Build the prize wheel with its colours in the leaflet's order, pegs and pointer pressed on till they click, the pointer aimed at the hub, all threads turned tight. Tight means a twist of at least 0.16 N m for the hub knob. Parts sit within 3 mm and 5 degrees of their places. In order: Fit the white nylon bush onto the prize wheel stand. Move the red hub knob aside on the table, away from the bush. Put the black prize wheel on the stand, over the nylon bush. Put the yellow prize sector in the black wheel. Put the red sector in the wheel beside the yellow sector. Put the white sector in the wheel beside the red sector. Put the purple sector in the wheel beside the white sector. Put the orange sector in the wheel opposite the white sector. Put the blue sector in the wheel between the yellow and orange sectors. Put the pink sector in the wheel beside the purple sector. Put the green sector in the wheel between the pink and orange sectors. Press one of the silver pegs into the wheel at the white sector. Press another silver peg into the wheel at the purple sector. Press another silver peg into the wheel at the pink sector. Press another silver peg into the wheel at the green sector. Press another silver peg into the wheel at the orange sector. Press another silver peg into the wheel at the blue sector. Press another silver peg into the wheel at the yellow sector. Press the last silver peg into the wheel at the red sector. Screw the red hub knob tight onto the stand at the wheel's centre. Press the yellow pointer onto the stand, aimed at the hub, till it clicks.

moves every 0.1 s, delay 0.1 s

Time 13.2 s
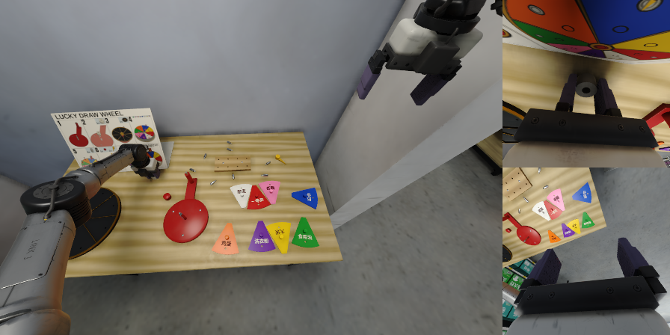C555 R569551328500600500598500481094e602521255 L378682362500600500600500507031e385597290 E511556

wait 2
L500496500
L500493499500501500500
L504488495500504500500e487485495
L511485488500508500500e479479491
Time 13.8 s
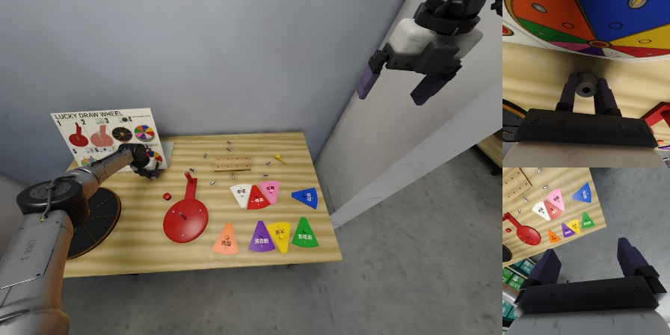C555 R569551328500600500598500481094e602521255 L379680361500600500600500506031e382594289 E511556

L520482478500516500500
L529482468499523500500
L536482462499528499500
L540482459499530499500
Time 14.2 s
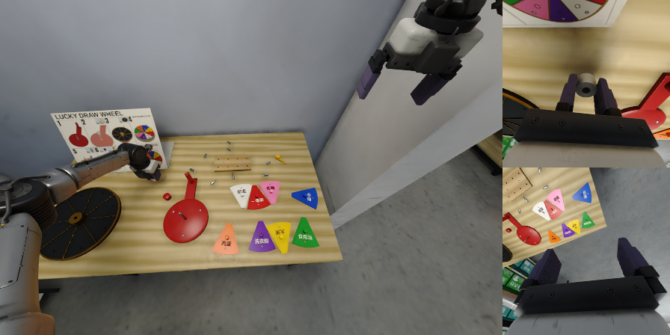C555 R569551328500600500598500481094e602521255 L388672351499600500598501480031e370584281 E511556

L540482457499531500500
L541482456499532500500e486486486
L541482457500532500500
L541482458500532500500
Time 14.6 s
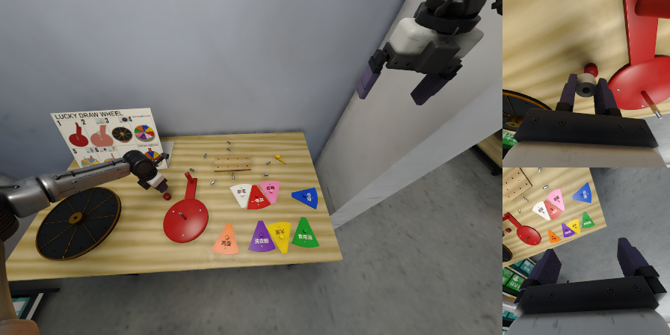C555 R569551328500600500598500481094e602520255 L405664333499600500579501438031e363579274 E511556

L541482457499532500500
L540483458499532500500
L535487463499528500500
L530492469499523500500
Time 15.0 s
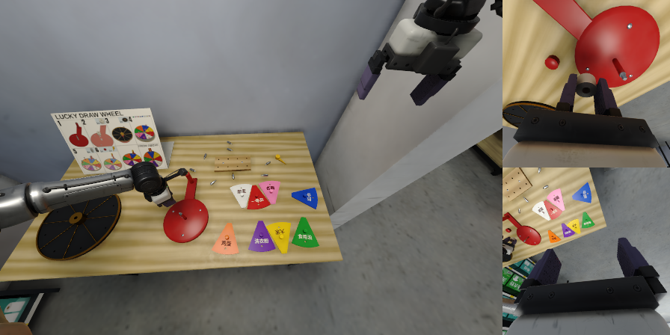C555 R569551328500600500598500481094e602521255 L422657315499600501543501410031e361577272 E511556

L520497480499516500500e504498506
L511501489500509499500e503498504
L504501496
hold
